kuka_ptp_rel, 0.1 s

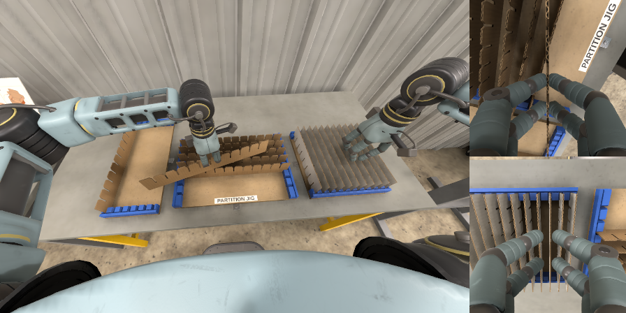R joints 23 97 -20 123 -83 89 120, 364 -379 202, -1 0 -100, -1 100 0, 9, tips 19 -12 131, 19 13 131, -19 13 131, -19 -13 131. L joints 86 30 -89 110 -94 90 -83, 402 55 154, 0 1 -100, -96 -29 0, 0, tips 19 6 131, 19 -7 131, -19 -7 131, -19 7 130. Torso joints 738. Base. Head -4 57. Camera 123 -6 593, 54 -4 -84, -7 -100 0

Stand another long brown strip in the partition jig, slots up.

R: PTP_REL {A1 0.00, A2 -0.05, A3 0.04, A4 0.01, A5 -0.02, A6 0.05, A7 0.03}
L: PTP_REL {A1 -0.37, A2 -3.24, A3 -0.45, A4 -1.60, A5 -0.49, A6 -0.31, A7 -1.78}
